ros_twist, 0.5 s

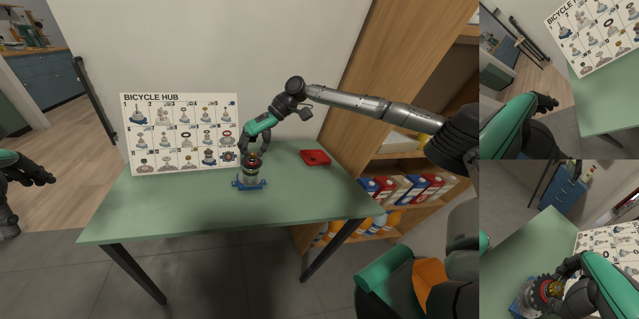R 509 -272 143, 0 -1 -100, 26 97 -1, 27, tips 15 26 124, 24 68 125, 7 68 125, -10 40 66, -22 39 60. L 450 212 195, 0 1 -100, -100 0 0, 96, tips 15 12 123, 21 -106 124, 4 -106 125, -13 -107 122, -28 -104 102. Base. Camera 144 -38 445, 71 -36 -61, -41 -91 6

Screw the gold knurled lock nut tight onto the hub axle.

right_twist: {linear: {x: 0.003, y: 0.001, z: 0.001}, angular: {x: 0.02, y: 0.00, z: 2.05}}
right_gripper: {position: 0.027}
right_thumb: {thumb_x: 0.000, thumb_y: 0.000, thumb_z: 0.000}
right_index: {index_x: 0.000, index_y: 0.000, index_z: 0.000}
right_middle: {middle_x: 0.000, middle_y: 0.000, middle_z: 0.000}
right_ring: {ring_x: 0.000, ring_y: 0.000, ring_z: 0.000}
right_little: {little_x: 0.000, little_y: 0.000, little_z: 0.000}
left_twist: {linear: {x: 0.000, y: 0.000, z: 0.000}, angular: {x: 0.00, y: 0.00, z: 0.00}}
left_gripper: {position: 0.096}
left_thumb: {thumb_x: 0.000, thumb_y: 0.000, thumb_z: 0.000}
left_index: {index_x: 0.000, index_y: 0.000, index_z: 0.000}
left_middle: {middle_x: 0.000, middle_y: 0.000, middle_z: 0.000}
left_ring: {ring_x: 0.000, ring_y: 0.000, ring_z: 0.000}
left_little: {little_x: 0.000, little_y: 0.000, little_z: 0.000}
cmd_vel: {linear: {x: 0.000, y: 0.000}, angular: {z: 0.000}}
